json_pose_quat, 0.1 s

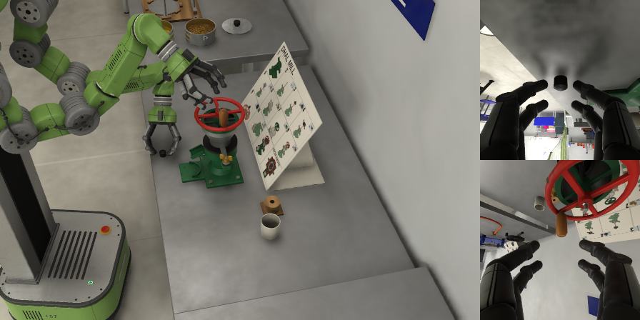R 631 -56 342, 74 -33 -59, 40 92 -2, 61, tips 19 -39 147, 18 38 147, -18 38 147, -18 -38 147. L 449 29 28, 0 -63 -78, 100 0 0, 38, tips 19 27 147, 18 -27 146, -18 -27 146, -18 27 146. Base. Camera 761 -1245 1290, -3 70 -71, 100 5 1
{"right": {"position": [0.631, -0.056, 0.342], "rotation": [0.443, 0.177, 0.873, -0.102], "gripper": 0.061, "thumb": [0.019, -0.039, 0.147], "index": [0.018, 0.038, 0.147], "middle": [-0.018, 0.038, 0.147], "ring": [-0.018, -0.038, 0.147]}, "left": {"position": [0.449, 0.029, 0.028], "rotation": [0.236, 0.666, 0.668, -0.235], "gripper": 0.038, "thumb": [0.019, 0.027, 0.147], "index": [0.018, -0.027, 0.146], "middle": [-0.018, -0.027, 0.146], "ring": [-0.018, 0.027, 0.146]}, "base": [0.000, 0.000, 0.000]}

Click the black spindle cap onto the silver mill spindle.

{"right": {"position": [0.633, -0.103, 0.345], "rotation": [0.451, 0.139, 0.878, -0.081], "gripper": 0.073, "thumb": [0.019, -0.045, 0.147], "index": [0.018, 0.045, 0.147], "middle": [-0.018, 0.045, 0.147], "ring": [-0.018, -0.045, 0.147]}, "left": {"position": [0.449, 0.028, 0.024], "rotation": [0.237, 0.665, 0.669, -0.233], "gripper": 0.026, "thumb": [0.019, 0.018, 0.147], "index": [0.018, -0.019, 0.146], "middle": [-0.018, -0.019, 0.146], "ring": [-0.018, 0.019, 0.146]}}
